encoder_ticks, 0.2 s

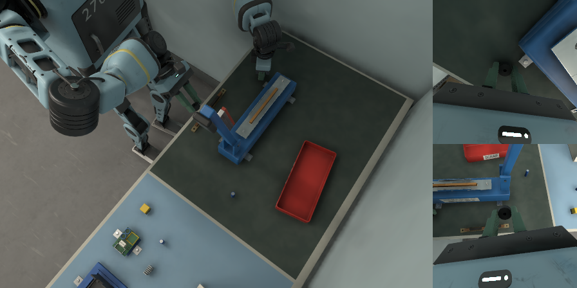R joints 104 21 -120 124 -142 88 -70, 430 -97 176, 69 -12 -72, 2 -98 18, 26. L joints 55 24 -53 73 -133 90 60, 512 205 19, 1 0 -100, 42 -91 0, 27. Torso joints 510. Base. Camera 773 -463 1055, -23 31 -92, 85 52 -4
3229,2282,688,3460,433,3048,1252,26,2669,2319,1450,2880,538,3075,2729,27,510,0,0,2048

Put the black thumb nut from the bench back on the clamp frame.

3229,2280,704,3409,480,2995,1200,0,2681,2323,1460,2903,545,3106,2760,0,510,0,0,2048
